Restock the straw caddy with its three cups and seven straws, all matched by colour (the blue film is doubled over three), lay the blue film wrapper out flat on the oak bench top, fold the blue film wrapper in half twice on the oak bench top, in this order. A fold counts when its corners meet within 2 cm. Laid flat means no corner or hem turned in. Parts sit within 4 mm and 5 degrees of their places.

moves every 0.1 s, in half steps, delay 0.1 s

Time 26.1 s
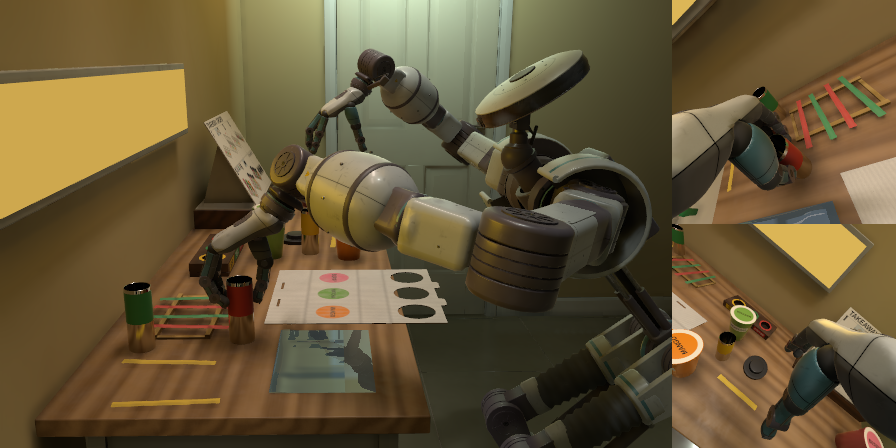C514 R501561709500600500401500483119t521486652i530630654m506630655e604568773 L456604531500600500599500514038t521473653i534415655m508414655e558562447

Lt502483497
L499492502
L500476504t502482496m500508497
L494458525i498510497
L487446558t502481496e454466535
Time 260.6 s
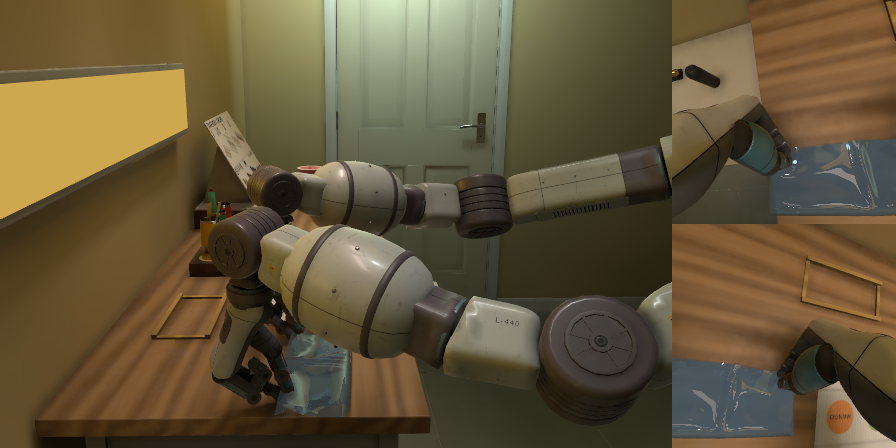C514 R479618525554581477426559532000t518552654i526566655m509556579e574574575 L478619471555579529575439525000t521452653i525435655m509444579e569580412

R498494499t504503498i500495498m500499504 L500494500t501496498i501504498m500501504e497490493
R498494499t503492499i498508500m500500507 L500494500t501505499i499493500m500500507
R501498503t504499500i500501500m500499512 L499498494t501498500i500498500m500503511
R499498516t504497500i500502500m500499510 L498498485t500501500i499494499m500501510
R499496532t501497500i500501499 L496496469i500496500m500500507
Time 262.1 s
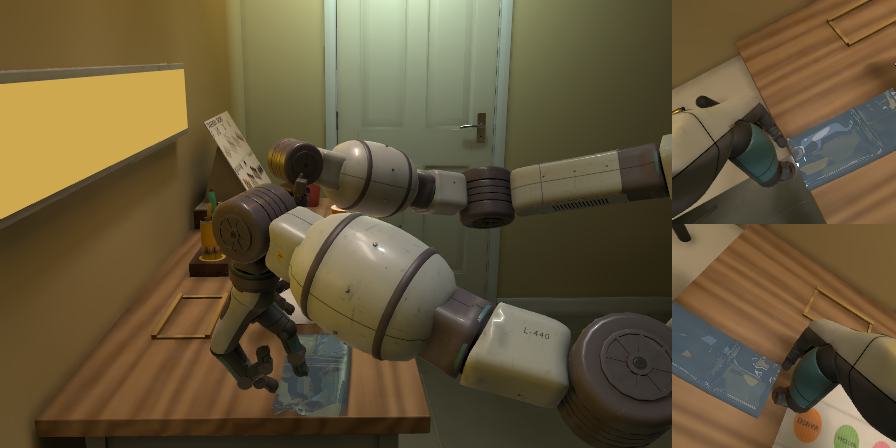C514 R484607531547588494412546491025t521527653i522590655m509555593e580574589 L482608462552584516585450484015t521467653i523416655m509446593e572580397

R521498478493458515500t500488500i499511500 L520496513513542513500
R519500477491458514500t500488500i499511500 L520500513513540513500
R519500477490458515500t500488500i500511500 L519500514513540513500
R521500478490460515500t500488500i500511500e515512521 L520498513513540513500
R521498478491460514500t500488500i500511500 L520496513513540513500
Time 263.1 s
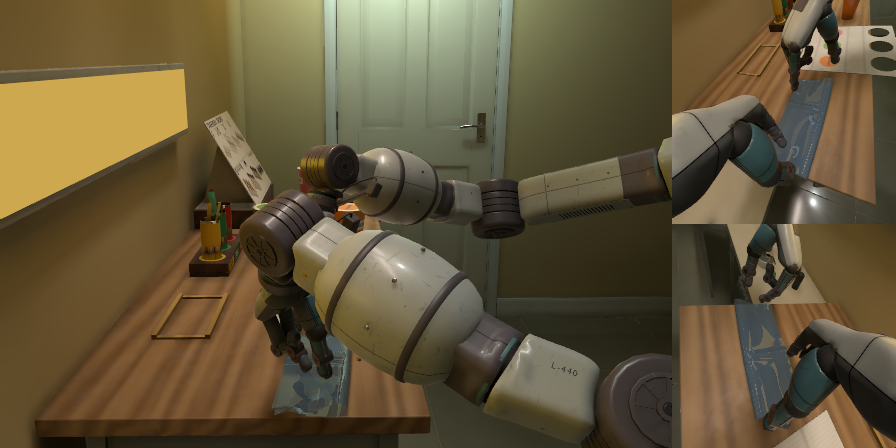C514 R494607520517598508439517423079t522490653i522625654m509555593e588582597 L492607468534594501554481418015t521467653i523416655m509446593e577589393

R521498478493460515500t500496499 L521498511511540512500
R523500479491458514500 L521498511513540513500
R522502481491458514500 L521498511513540513500
R520500479493458515500 L520498513511540512500e501502503
R519498481493458515500 L520498513511540512500
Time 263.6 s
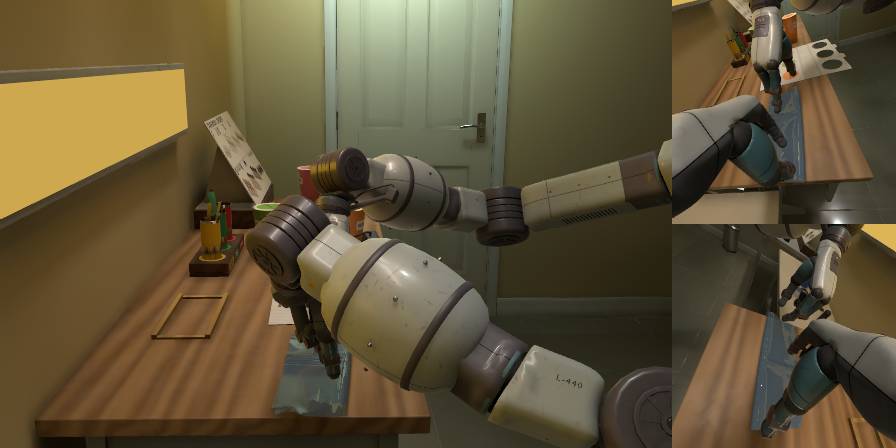C514 R499607514499600505472504404084t521487652i522628653m509555593e590586598 L497606471522598501521496402015t521467653i523416655m509446593e578591393

R519500481493460512500 L520498510511538512500
R516502486495470508500 L516500508509530508500
R511500490496480507500 L510500506506520506500
R506500494498490503500e501496503 L505500503503510502500
L502500501500504500500
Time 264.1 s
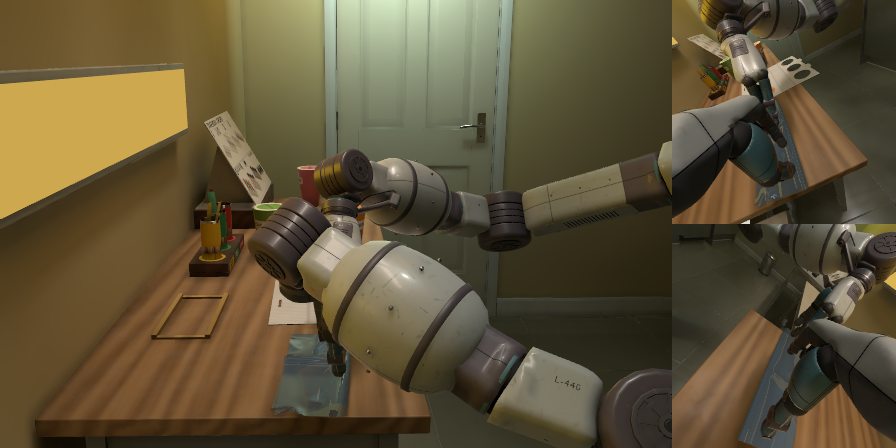C514 R502607510490599499496499400084t521486652i522628653m509555593e591588597 L501606473514599504497504400015t521467653i523416655m509446593e578593395

R500500500500500500500
hold
R499502502 L500502500
R499512502 L498512499
R499526502 L498528499
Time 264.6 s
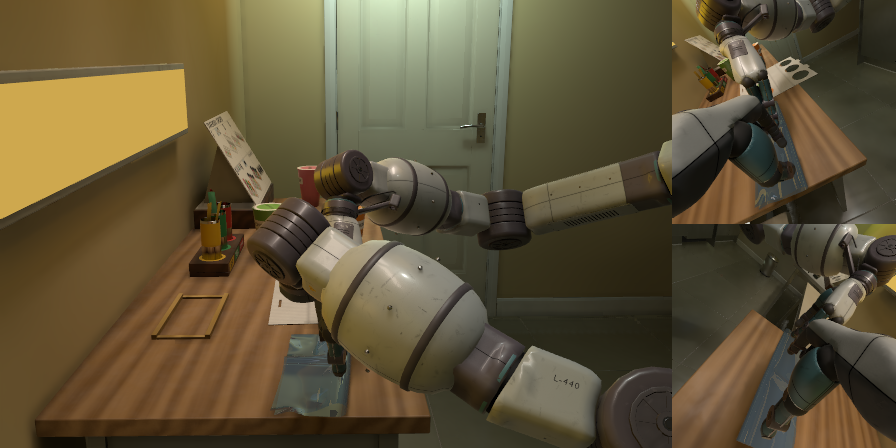C514 R502607510490599499496499400084t521486652i522628653m509555593e591588598 L500607473515599503497504400015t521467653i523416655m509446593e578592395

R500544500 L496546500
R499554502 L494556499
R499550502 L496550500
R500538500 L498538499
R500528500 L501528498
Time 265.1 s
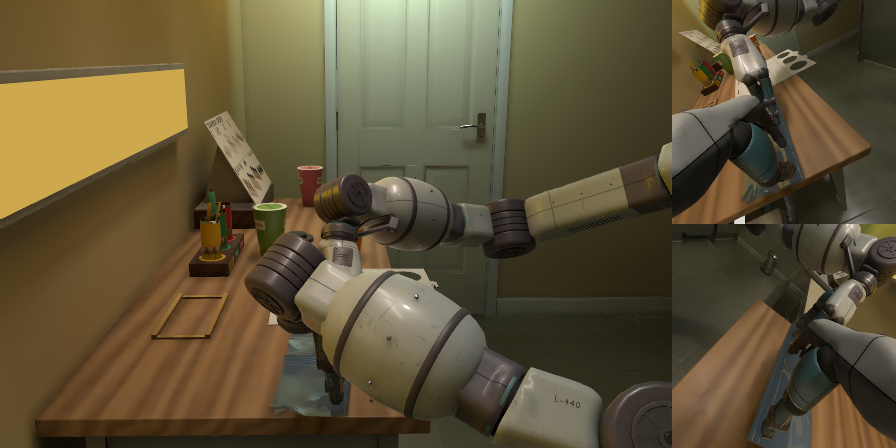C514 R502620511490600499496499400084t521486652i522628653m509555593e594593597 L499619473515599503497504400015t521467653i523416655m509446593e581597396

R500520500 L501522498500502500500
R500512500 L498514499
L500514500500500500500
Lt500502501
hold
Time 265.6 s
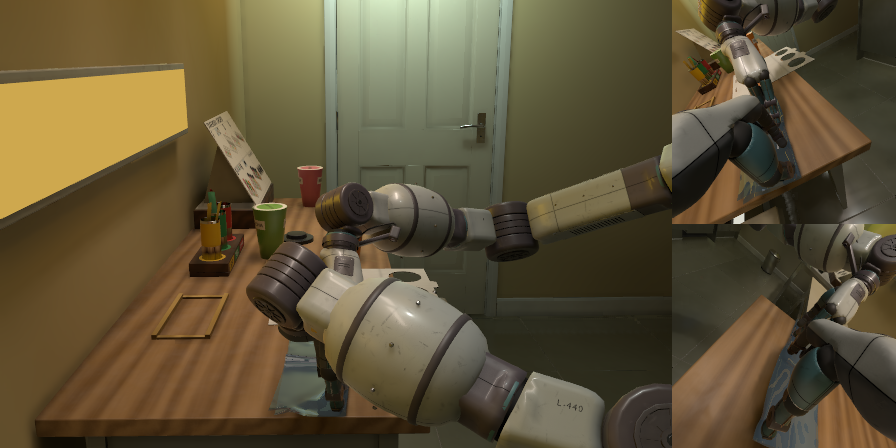C514 R502622511490599499496499400085t521486652i522628653m509555593e595594597 L500621472514599503496503400015t521466653i523416655m509446593e581598396

hold
L498502499
Rt501500500 L498486499t500504501i499499500
L503458495504500500500t500506500i499497500
R502504501 L511438486508498503500t500503500
R512504496i499502499 L533458462515496507500i500498500
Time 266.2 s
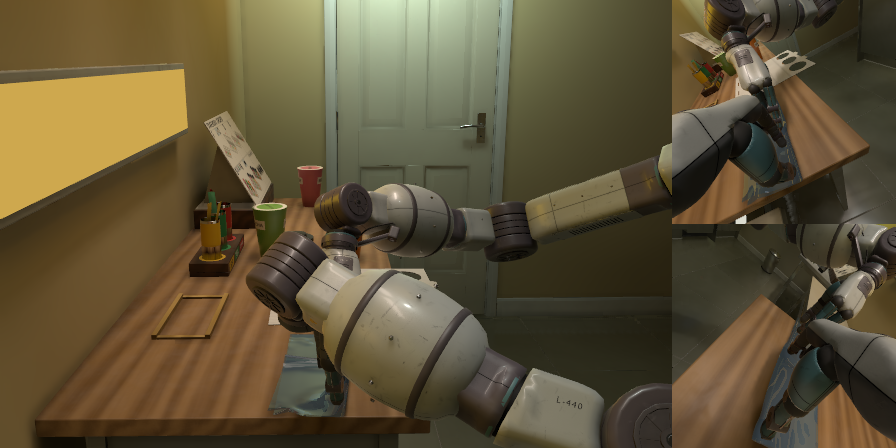C514 R502622511490599499496499400085t521486652i522628653m509555593e595594597 L500613471513599505496506400020t521471654i522414655m509446593e581596394

R526504488498498499500 L554492440523494512500e570554412
R544504478500496500500i499503499 L561512430526494514500
R559504473500496500500t502502501i500504499 L558514435526494511500
R564504474498496499500 L543512454519496507500
R562504477498494499500t502502501e519508519 L527508472511498505500
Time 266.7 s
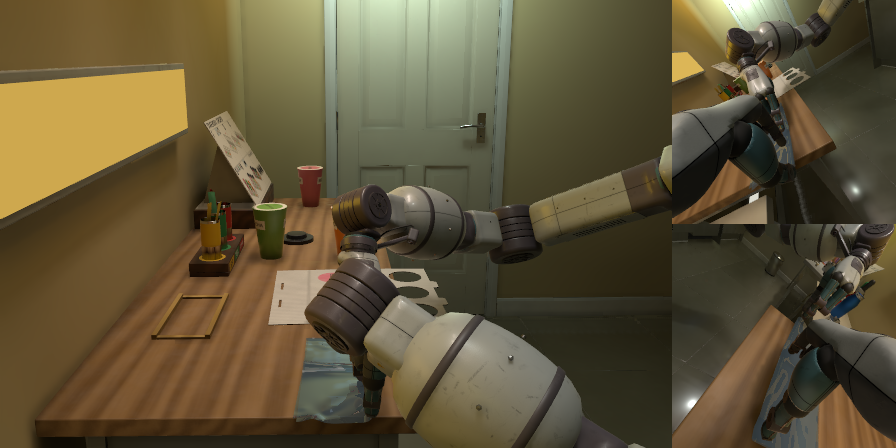C514 R514622505489599499499499400087t521485651i521630652m509555593e599597600 L514613456501597525500525403021t521471654i523414655m509446593e600610373

R549504481t502503501i501500500 L510504488506500501500
R535502486499496497500i501499501 L502504497503500499500
R520502491
Rt502502501
hold
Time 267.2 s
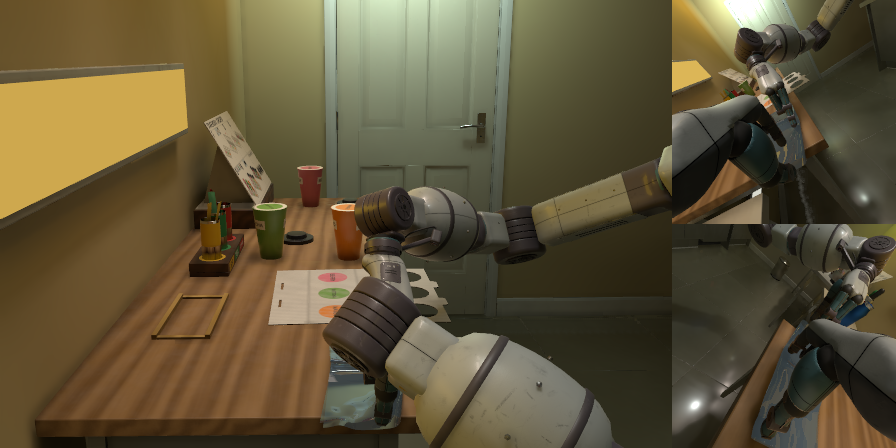C514 R521622502490599499502500400085t522486652i522629653m509555593e601598602 L515614455500596528500528404021t521471654i523414655m509446593e603612371

hold
hold
R500490500i500501499
R500474500498502499500t501504501i500498500
R497460498495512497500t499506501i499496501
R494460499491522492500t498508500i499495500
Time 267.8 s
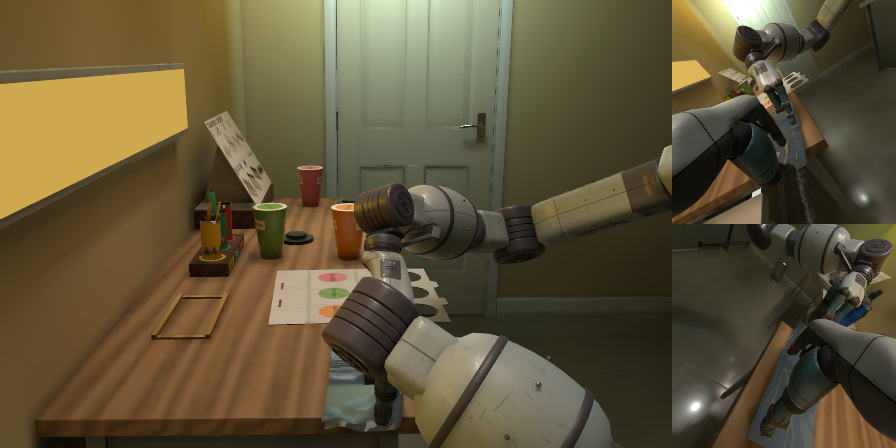C514 R521618502491600499500499400079t523490653i522623655m509555593e600597603 L515614455500596528500528404021t521471654i523414655m509446593e603612371

R490474496488530490500t499509500i500494499
R489490495487536487500t499510500i500493499
R489498495485538486500t500510500i500495498
R489500495485538486500t500511500i500494499
R489500495487538487500t500510500i500492500
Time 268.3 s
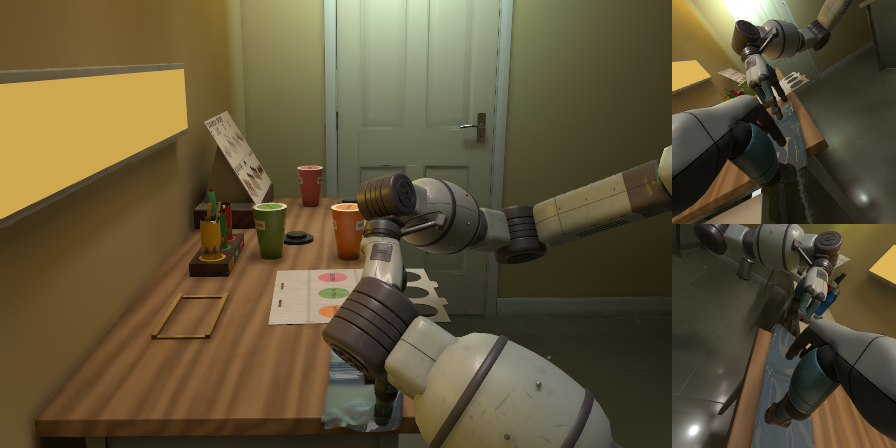C514 R519613500500599488469489406059t521504653i521612655m509555593e603599604 L515614455500596528500528404021t521471654i523414655m509446593e603612371

R489498495486538489500t500504500i500494500
R490500496486538489500t500503500i500494500
R490500496487538487500t501512500i501487500m500500498
R490500496487538487500t500499500i500499500m500500499
R489500495487538487500t500502500i500498500e516512508
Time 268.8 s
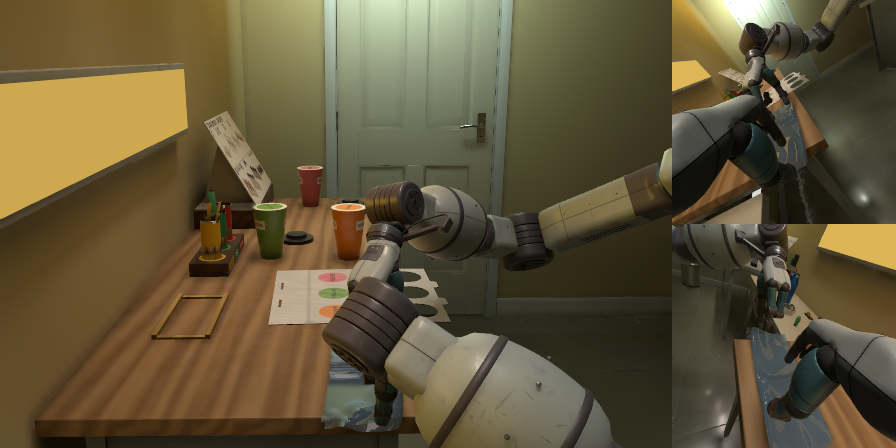C514 R516613498506597475436484424040t522516653i522599655m509555592e608604605 L515614455500596528500528404021t521471654i523414655m509446593e603612371

R490502496486538489500t499496500i499505500m500500501
R490500496486538489500
R492500495487538487500
R492500495487538487500t500499500
R492500495487538487500
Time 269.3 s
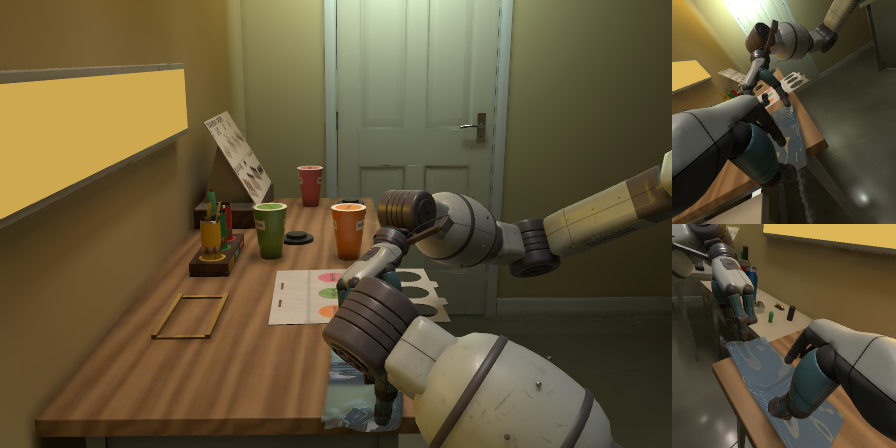C514 R514613497506591460412486454045t521513653i521603655m509555593e611608605 L515614455500596528500528404021t521471654i523414655m509446593e603612371

R492500495487538487500
R492500495487538487500
R492500495487538487500
R493508496487538487500
R494516494489536488500
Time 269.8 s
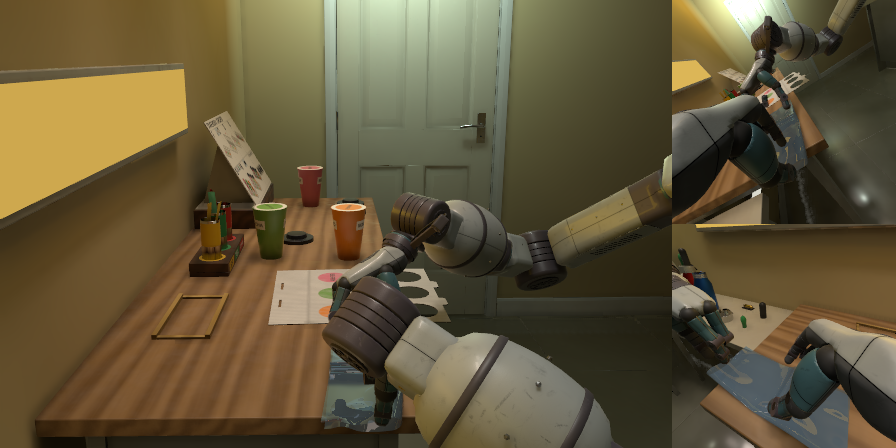C514 R511612495501585447401494489045t521513653i521603655m509555593e614615601 L515614455500596528500528404021t521471654i523414655m509446593e603612371

R496532495493524493500
R499544497
R500540500500502500500
R500526500
R500514500
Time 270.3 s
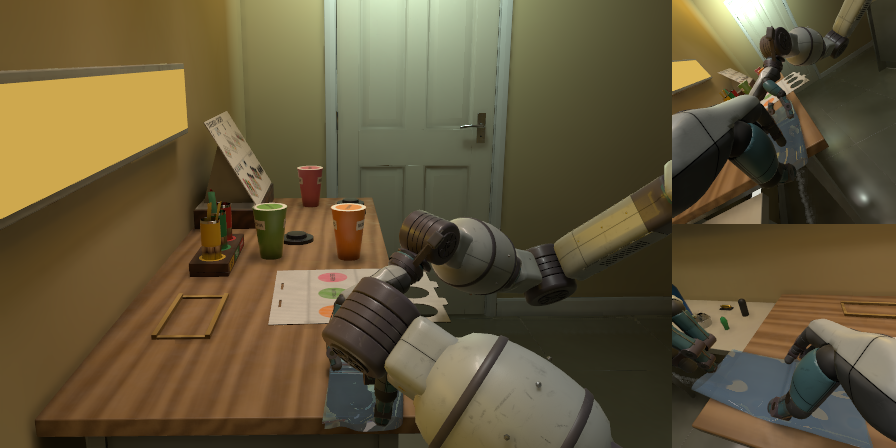C514 R510621494497582443400499504045t521513653i521603655m509555593e618621598 L515614455500596528500528404021t521471654i523414655m509446593e603612371

hold
hold
hold
R501508498t498500500
R501512498t497500500
hold
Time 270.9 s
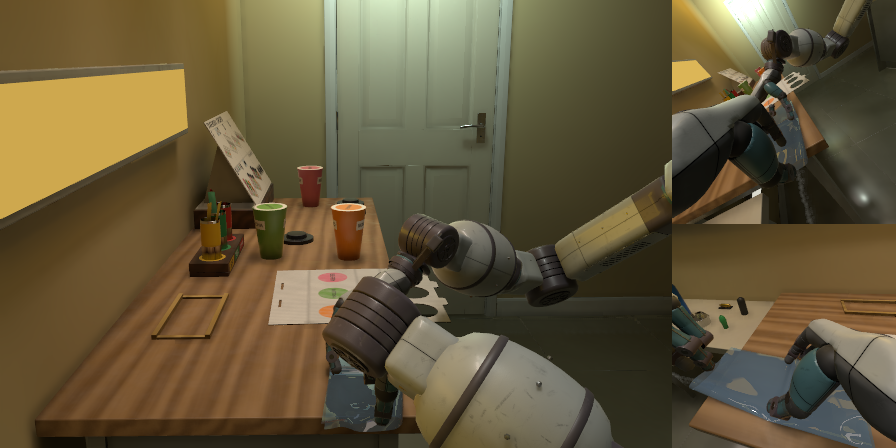C514 R510621495497582443400499504045t523513653i521603655m509555593e618621598 L515614455500596528500528404021t521471654i523414655m509446593e603612371

hold
Rt496499499
Rt495499499
L498502499
L498506496509500501500
Rt494499500 L495514492519500500500
L494524487531500500500
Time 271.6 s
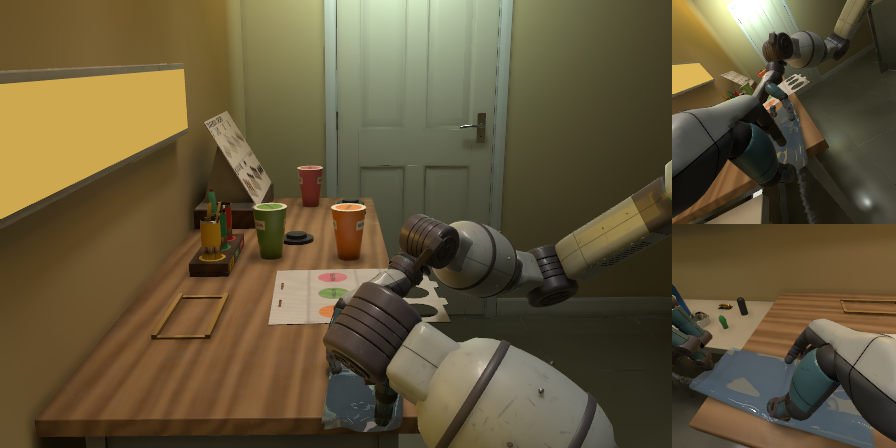C514 R510621495497582443400499504046t523513653i521603655m509555593e618621598 L515615454500594534500534406021t521471654i523414655m509446593e605615371

L491528485540500499500
Rt494499500 L492534486545498500500
Rt493499500 L493536489545498500500
L496536495545500500500
L497536505542500501500
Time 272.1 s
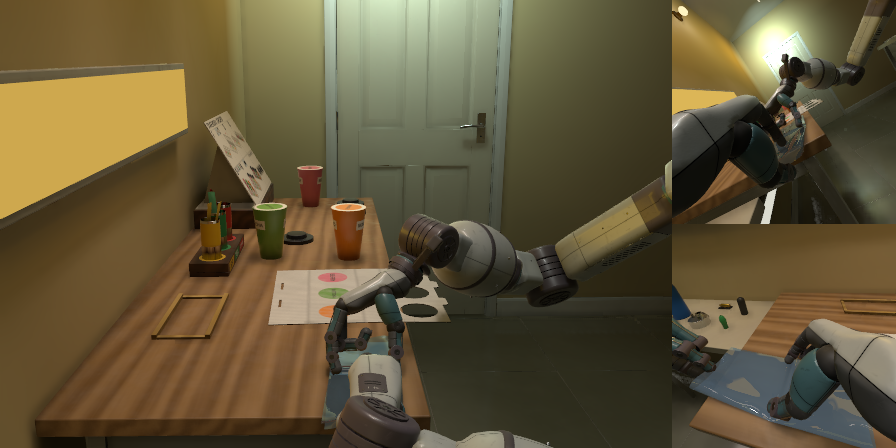C514 R510621494497582443400499504045t522513653i521603655m509555593e618621598 L514622452500573568500568427021t521471654i523414655m509446593e614628379

L499526521531500500500
Rt493499500 L498512529516500501500
R501512498 L499494528506500501500
L499490521
Rt492499500 L498494511
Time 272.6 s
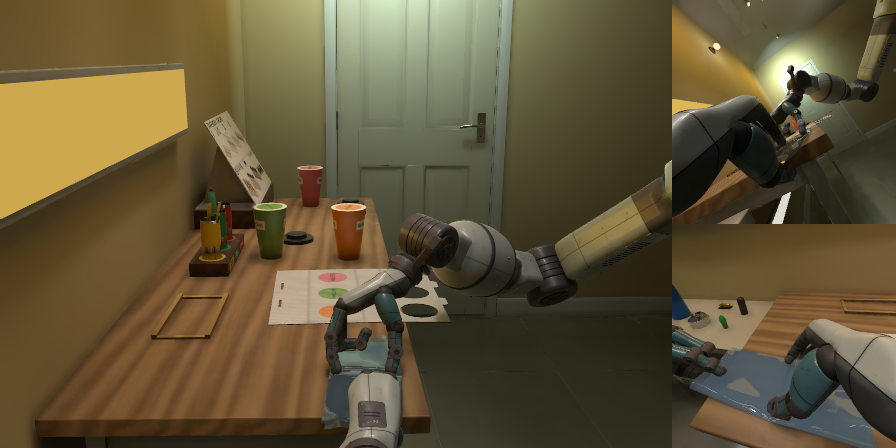C514 R510621494497582442400500504045t522513653i521603655m509555593e618621598 L513623459500561579500579439021t521471654i523414655m509446593e616633386

Rt492499499
hold
L499500502
hold
hold
Rt493498500
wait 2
Rt494498500 L499498502t500494500i500504500
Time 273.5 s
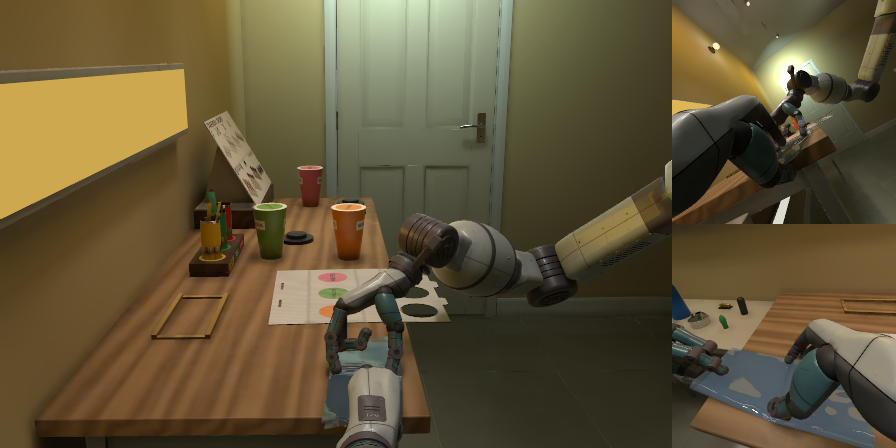C514 R510621494497582442400500504045t522513653i521603655m509555593e618621598 L513623459500561579500579439021t521471654i523414655m509446593e616633387

L499494502t500493500i500505500
L497490501t500493500i500505500
Rt495498500 L497490501t500494500i501505500
L497490501t500495500i501505500
Rt495497499 L500492500t500495500i501505500
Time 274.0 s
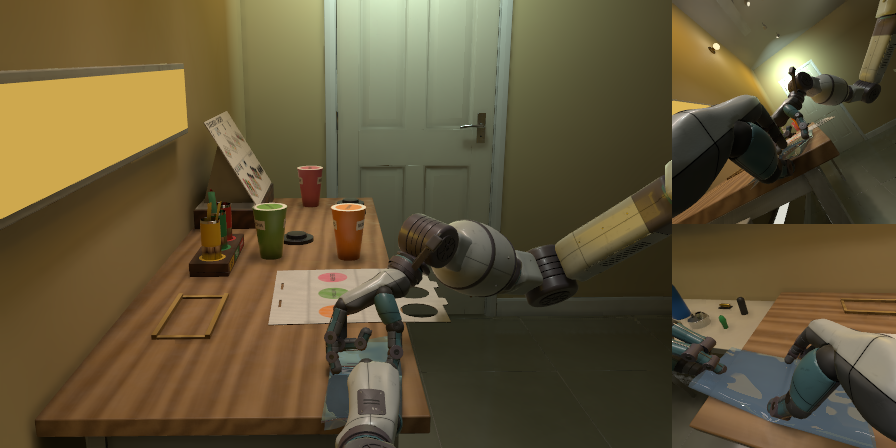C514 R510621494497582442400500504045t522513654i521603655m509555593e618621598 L513620460500562579500579438008t521461654i523421655m509446593e615633386

Rt495497499 L500492500t500494500i500505500
L497492501t500494500i500505500
Rt496497500 L497494501t500494499i500505500
Lt500494499i501505500e500496493
Lt500495500i501506500
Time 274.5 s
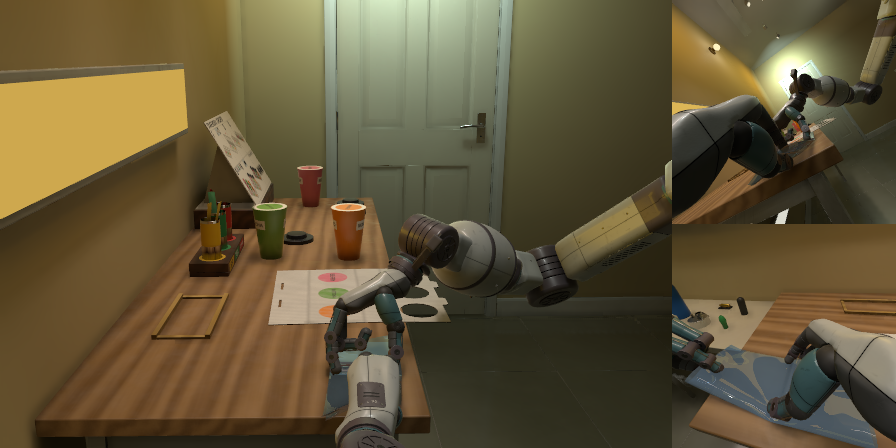C514 R510621495497582442400499504046t523512653i521603655m509555593e618621598 L513619460500562579500579438000t521453653i524428655m509446593e615632386

Li501506500
Rt496497500 Lt500496500i501506500
Lt500494500i501506499
Lt500493499i501507498
Rt497497500 Lt500494498i500506498
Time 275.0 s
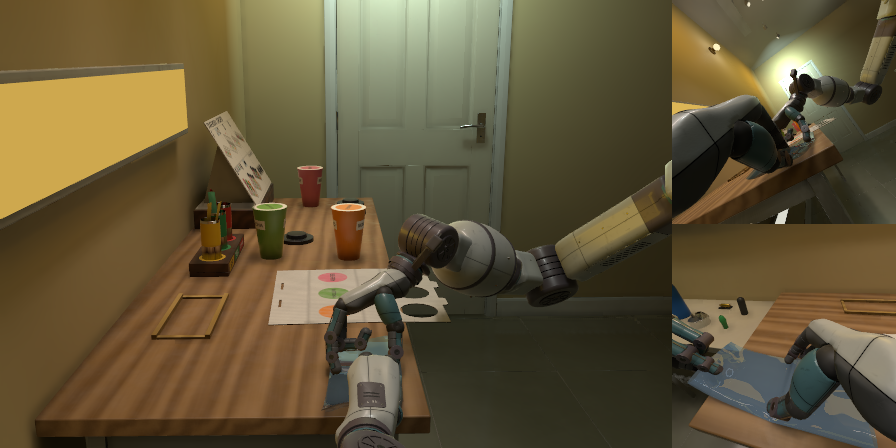C514 R510621495497582443400499504046t523512653i521603655m509555593e618621598 L513619460500561579500579439000t521451655i525432656m509446593e615632385

Ri500501500 Lt500490497i501510497m500500497
Lt501487496i502514496m500501496
Lt501487496
Lm500500496
Rt497497500 Lt501485495i502514495m500500496
L499500497m500500496
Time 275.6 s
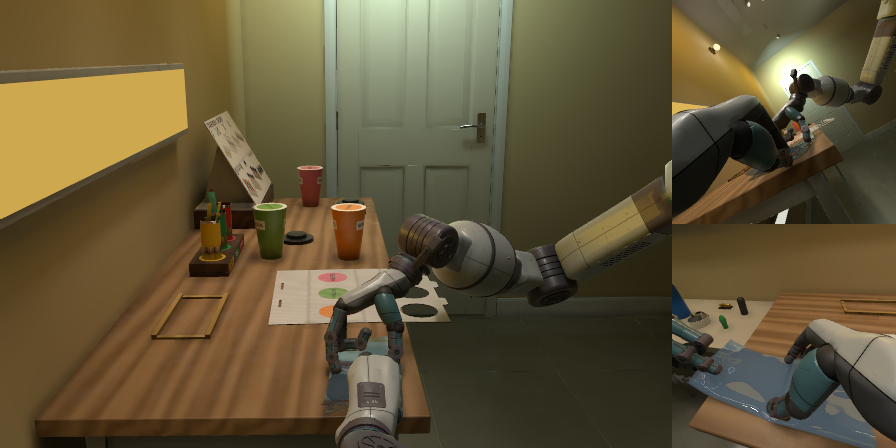C514 R510621495497582443400499504046t523512653i521603655m509555593e618621598 L513619460500561579500579439000t521452655i525433656m509446587e615632385

Lm500500496
L498502499m500500496
Lm500500496
Lm500500497
L500500500m500499497
